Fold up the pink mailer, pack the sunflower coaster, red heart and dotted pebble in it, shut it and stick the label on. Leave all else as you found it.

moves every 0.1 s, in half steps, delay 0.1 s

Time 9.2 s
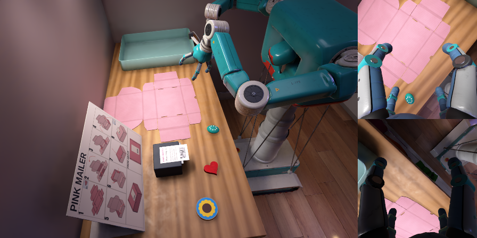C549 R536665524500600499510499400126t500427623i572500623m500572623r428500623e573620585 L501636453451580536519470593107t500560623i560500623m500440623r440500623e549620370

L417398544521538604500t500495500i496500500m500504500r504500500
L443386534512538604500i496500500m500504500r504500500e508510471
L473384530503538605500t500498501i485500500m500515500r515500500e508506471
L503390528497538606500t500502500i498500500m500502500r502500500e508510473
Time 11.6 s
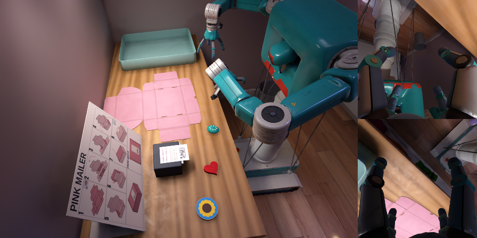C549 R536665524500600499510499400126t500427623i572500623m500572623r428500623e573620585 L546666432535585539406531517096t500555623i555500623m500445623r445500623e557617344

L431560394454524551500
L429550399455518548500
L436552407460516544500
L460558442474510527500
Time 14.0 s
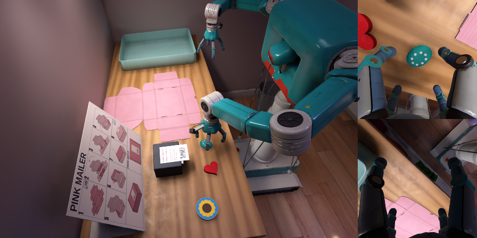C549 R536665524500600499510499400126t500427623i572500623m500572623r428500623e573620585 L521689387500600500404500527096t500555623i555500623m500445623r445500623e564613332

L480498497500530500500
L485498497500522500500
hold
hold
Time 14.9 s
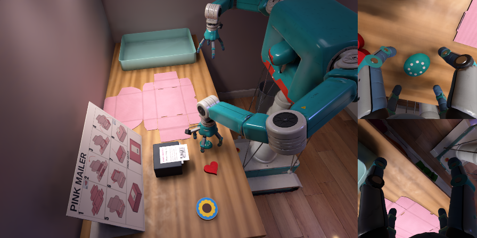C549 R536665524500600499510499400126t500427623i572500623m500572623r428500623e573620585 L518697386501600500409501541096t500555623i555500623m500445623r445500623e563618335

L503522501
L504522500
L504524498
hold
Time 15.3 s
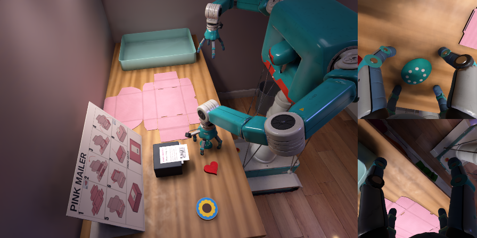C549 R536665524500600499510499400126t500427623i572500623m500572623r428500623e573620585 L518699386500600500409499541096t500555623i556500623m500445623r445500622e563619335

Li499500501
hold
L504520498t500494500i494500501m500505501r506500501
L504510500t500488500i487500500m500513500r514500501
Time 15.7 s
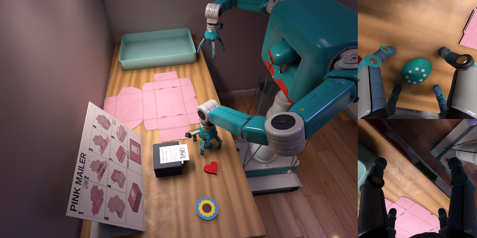C549 R536665524500600499510499400126t500427623i572500623m500572623r428500623e573620585 L518699386500600500409499541097t500555623i556500623m500445623r445500622e563619335

L506498499
L506496499t500490500i487500500m500512500
Li488500500m500512500r512500500
Lt500497500i488500500m500512500r512500500
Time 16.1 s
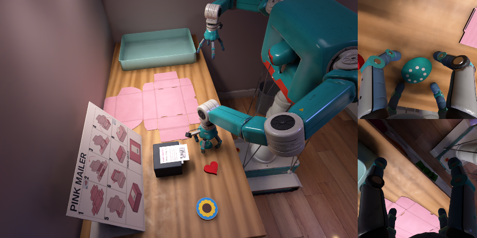C549 R536665524500600499510499400126t500427623i572500623m500572623r428500623e573620585 L518699386500600500409500541072t500543623i543500623m500457623r456500623e563619335

Lt500495500i488500500m500512500r512500500
Lt500488500i488500500m500512500r512500500
Lt500488500m500512500r512500500
Lt500499500i503500500m500499500r512500500
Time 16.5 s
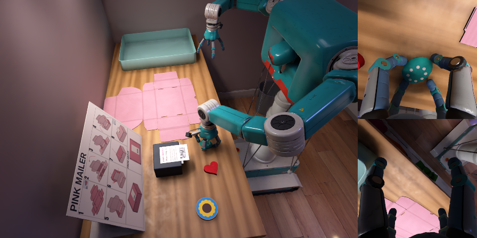C549 R536665524500600499510499400126t500427623i572500623m500572623r428500623e573620585 L518699386500600500409500541055t500537624i531500623m500469624r469500623e563619335

Lt500502499r512500500
Lt500496499i495500499m500506498r504500499
Lt500490498i486500496m500514496r505500497
Lt500485497i480500494m500519494r511500494
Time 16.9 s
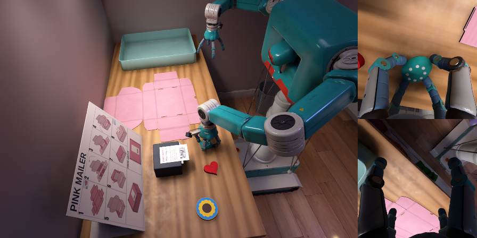C549 R536665524500600499510499400126t500427623i572500623m500572623r428500623e573620585 L518699386500600500409500541054t500537623i533500623m500469623r478500623e563619335

Lt500485496i479500493m500521493r515500493
Lm500519493r514500494
Lr513500494
hold
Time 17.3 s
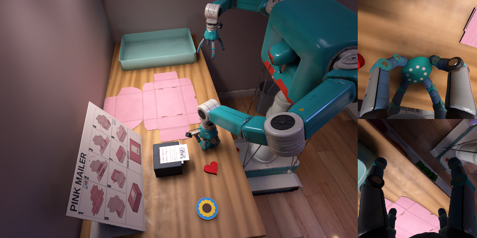C549 R536665524500600499510499400126t500427623i572500623m500572623r428500623e573620585 L518699386500600500409500541051t500535623i532500623m500471623r479500622e563619335

hold
hold
hold
hold
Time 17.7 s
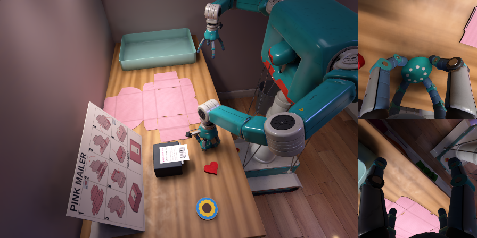C549 R536665524500600499510499400126t500427623i572500623m500572623r428500623e573620585 L518699386500600500409500541051t500535623i532500623m500471623r479500622e563619335

hold
Lm499519493r512500495
L502494499
L502476499
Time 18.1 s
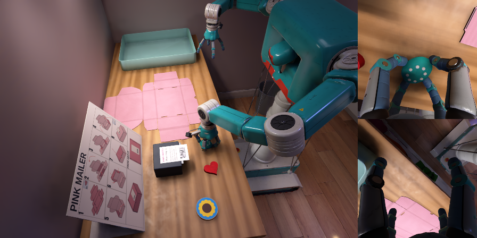C549 R536665524500600499510499400126t500427623i572500623m500572623r428500623e573620585 L518699386500600500409500541051t500535623i532500623m500471623r479500622e563619335

L500458500e501472493
L501466502e500478496
L501486502e501490497
Lm499519493r511500495
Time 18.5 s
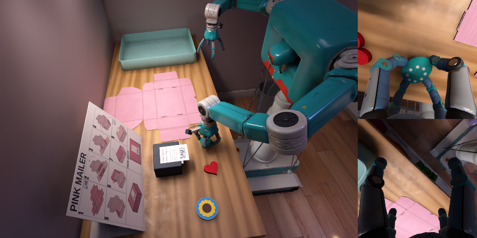C549 R536665524500600499510499400126t500427623i572500623m500572623r428500623e573620585 L518693386500600500409500541051t500535623i532500623m500471623r479500622e563615334

Lm499519493
L504492495m499519493r511500496
L516474471500496500500m498519493
L530458441500492500500m498519493
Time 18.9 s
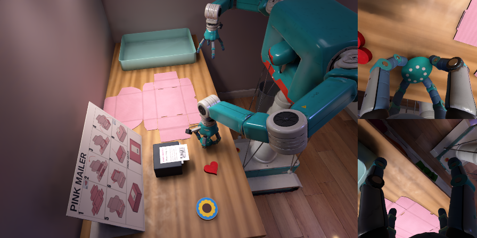C549 R536665524501600499510499400126t500427623i572500623m500572623r428500623e573620585 L519692385500600500409500540051t500535623i532500623m500471623r479500622e565613332

L541466422500488500500m498519493
L547486412500486500500m498519493
L549496409500486500500m498519493
L547498408500488500500t500485496m498519493
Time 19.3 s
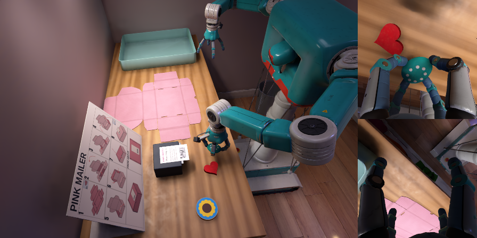C549 R536665524501600499510499400126t500427623i572500623m500572623r428500623e573620585 L527687368500600500405500532051t500535623i531500623m500471623r479500622e578608318

L548500410500488500500m498519493
L547506412500488500500m498519493r511501496
L545526418i480501493m498519493
L537546429i480501493m498519493
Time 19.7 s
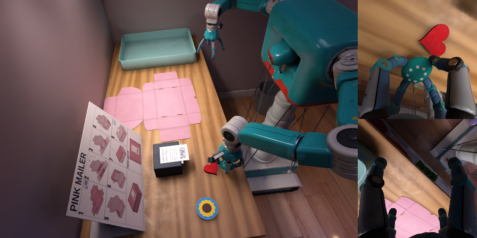C549 R536665524500600499510499400126t500427623i572500623m500572623r428500623e573620585 L537689349500600500403500523051t500535623i531500623m500471623r479500622e593605309

L522546457i480501493m497519493r510501496
L508534485i480501493m497519493r510501496e498512501
L500516500i480501493m497519493r510501496e491506505
L500504500i480501493m497519493r510501496e495502503
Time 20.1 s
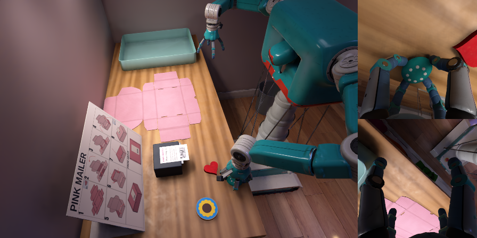C549 R536665524500600499510499400126t500427623i572500623m500572623r428500623e573620585 L541698341500600500403500524051t500535623i531500623m500471623r479500622e595607308

Li480501493m497519493r510501496
Li480501493m497519493r510501496
Lt500489497i485501495m498515495r508501497
L501496502t500496499i495500499m499505499r503500499
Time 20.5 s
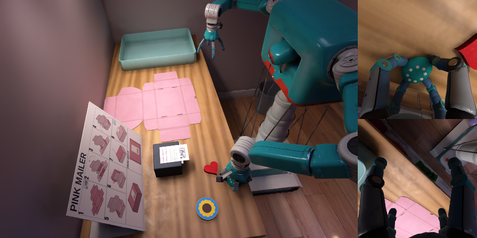C549 R536665524501600499510499400126t500427623i572500623m500572623r428500623e573620585 L541699341500600500403500524051t500535623i531500623m500471623r479500622e595607308

Lt500501500i501500500m500499500r499500500
Lt500502500i502500500m500498500r498500500
Lt500503500i503500500m500497500r497500500
Lt500504500i503500500m500496500r496500500
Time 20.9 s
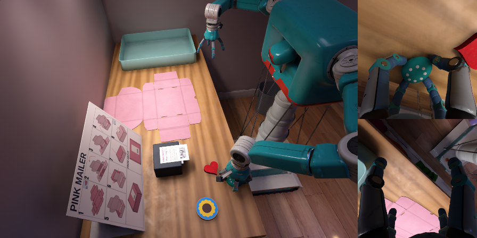C549 R536665524500600499510499400126t500427623i572500623m500572623r428500623e573620585 L541699341500600500403500524056t500537623i534500623m500468624r477500622e595607308

Lt500512500i511500500m500486500r480500501
Lt500513500i514500500m500483500r476500501
Lt500508499m500487499
Lt500502499m500493499
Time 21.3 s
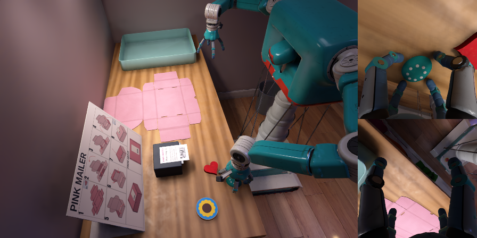C549 R536665524500600499510499400126t500427623i572500623m500572623r428500623e573620585 L541698341500600500403500524083t500550623i546500624m500454624r456500624e595607308

Lt500499500
hold
hold
Lr499500500
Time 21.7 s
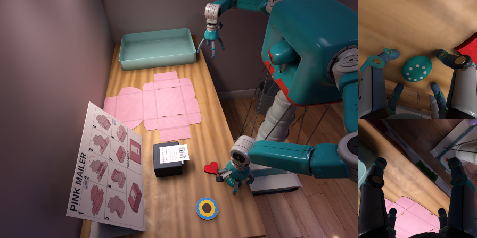C549 R536665524500600499510499400126t500427623i572500623m500572623r428500623e573620585 L541698341500600500403500524085t500549623i549500623m500451623r452500623e595607308

L502492499
L502460499
L500424500
L501406502
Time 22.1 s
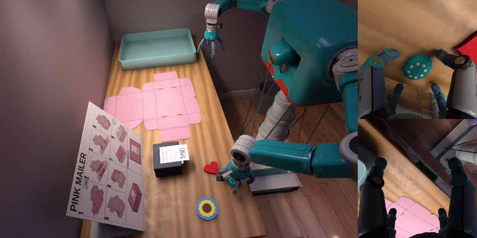C549 R536665524501600499510499400126t500427623i572500623m500572623r428500623e573620585 L541693341500600500403500524085t500549623i549500623m500451623r451500623e597603307

L501404502
L500406500
L500412500
L501444502
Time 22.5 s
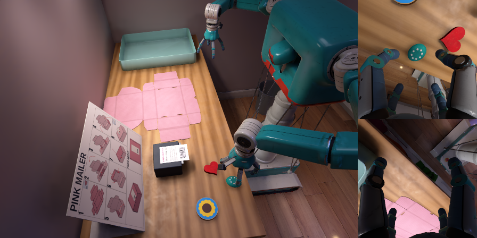C549 R536665524500600499510499400126t500427623i572500623m500572623r428500623e573620585 L541671341500600500403500524085t500549623i549500623m500451623r451500623e601595307

L503480501
hold
hold
hold
hold
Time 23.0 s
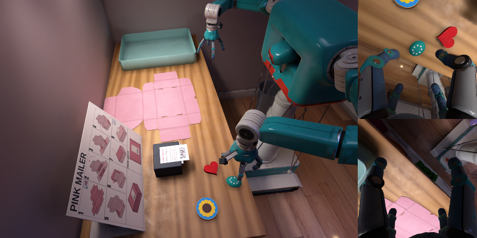C549 R536665524500600499510499400126t500427623i572500623m500572623r428500623e573620585 L541668341500600500403500524085t500549623i549500623m500451623r451500623e602594306

hold
L500500500
hold
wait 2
Lt500501500i503500500m500499500r497500500
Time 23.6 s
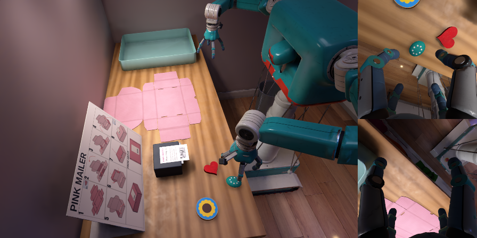C549 R536665524500600499510499400126t500427623i572500623m500572623r428500623e573620585 L541669341500600500403500524085t500549623i549500623m500451623r451500623e602594307

Lt500507501i515500500m500493501r485500500
Lt500515502i528500496m500485502r471500496
Lt500519500i532500493m500480500r468500493
Lt500516499i528500490m500483499r473500490
Li518500491r483500491
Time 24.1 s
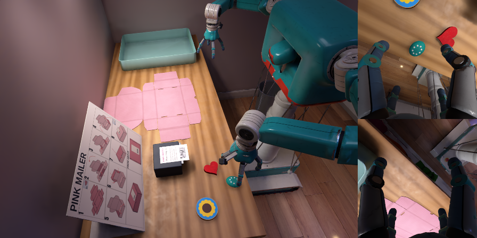C549 R536665524500600499510499400126t500427623i572500623m500572623r428500623e573620585 L541669341500600500403500524124t500569624i583500618m500431624r418500618e602594307

Lt500504499i511500492r489500493
Lr492500494
Lr494500495
Ri502500499r498500499 Li503500497
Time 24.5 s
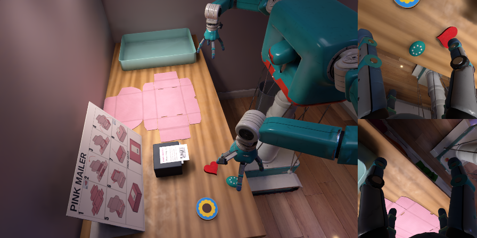C549 R536665524500600499510499400126t500427623i572500623m500572623r428500623e573620585 L541669341500600500403500524126t500573623i591500613m500427623r407500611e602594307

Ri508500496r492500496
Ri516500491r484500491
Ri516500491r484500491
hold
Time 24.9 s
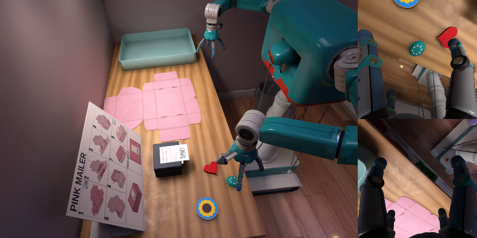C549 R536665524500600499510499400126t500427623i583500618m500572623r417500618e573620585 L541669341500600500403500524126t500573623i590500614m500427623r404500609e602594307

Ri510500493r490500493
Ri508500494r492500494
hold
hold
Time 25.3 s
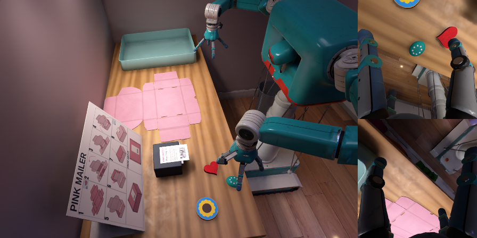C549 R536665524500600499510499400126t500427623i595500610m500572623r405500610e573620585 L541669341500600500403500524126t500573623i590500614m500427623r404500609e602594307

R465494489499500512500t500508500m500492500 L467492528494512510500t500491500i506500495m500509500
R430490478497500524500t500512500m500488500 L436488558485526519500t500488500m500512500
R413490476497500529500t500511500m500489500 L420486571483532523500t500489500m500511500e425506533
R414490477498500530500t500509499m500490499 L422486570483532523500t500492499i503500497m500510499e422504541
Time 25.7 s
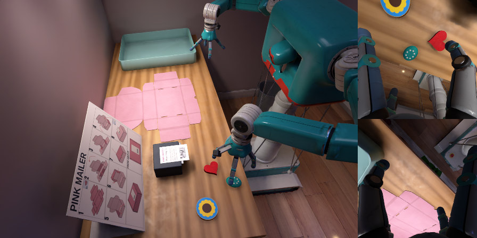C549 R526664520489599498510499401113t500437624i595500609m500563624r405500609e569622581 L532667349491599493407494536113t500563624i594500611m500437624r404500609e591596311

R418486477498500530500t500506500m500490500 L423484569483532523500t500494500m500511500e426508543
R417486476498498530500t500505500m500489500 L423486569483532523500t500495500m500511500e427516547
R417490476497498529500t500505500m500488500 L422488568483532523500t500494500m500512500e435514548
R417490476497500529500t500507500m500489499 L423486569483534523500t500493500m500511498
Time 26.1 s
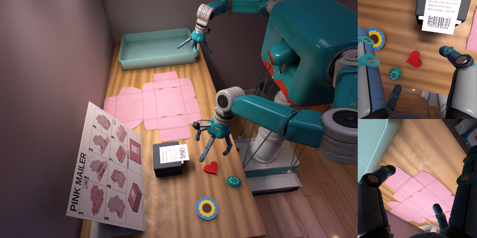C549 R507662515468595496511500401093t500445623i595500609m500551623r405500609e562625576 L514665364472595485420485558093t500555623i593500611m500449623r404500609e575598321

R417490476498500530500t500508500m500489495 L425486568483532523500t500493500m500511495
R417488476498500530500t500508500m500488491 L424486567483532524500t500492500m500512491
R417488476497500529500t500508499m500487489 L422486568483532524500t500492499m500513490
R417488476495500530500t500507497m500489492 L422486568483532523500t500492497m500512492
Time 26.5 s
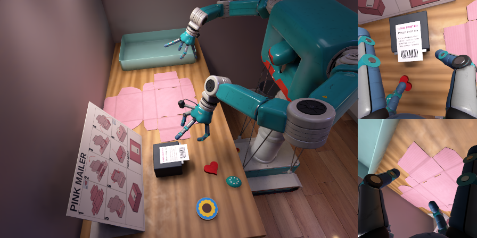C549 R488660509448585494511500401068t500454623i595500609m500536617r405500609e557628569 L496662379452586483440482578069t500546623i593500611m500464617r404500609e564600333

R415490476496500531500t500508494m500489496 L423486569483532523500t500492494m500511496
R418490477498500530500t500510492m500491499 L425488568483532523500t500490491m500508498
R417488476498500530500t500512491m500494500 L423486569483534524500t500488491e468504560
R417490476498500530500t500510494 L422486568483534524500t500490494m500503500
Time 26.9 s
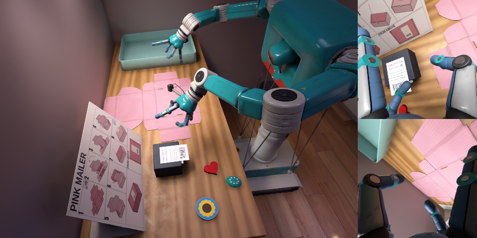C549 R466658503429570492511500401042t500468615i595500609m500523612r405500609e552631561 L477659396432572487467486593042t500532614i593500611m500477611r404500609e555602346

R415490476497500529500t500508497 L422486568483532523500t500492497
R415488476497500529500t500506499 L422484568483532523500t500494499
R423498482498500526500t500505499 L424486567483532523500t500497500
R426512489499500523500t500500499i500500499m500491496r500500499 L425492559484530522500t500500499i502500498m500509496r501500501
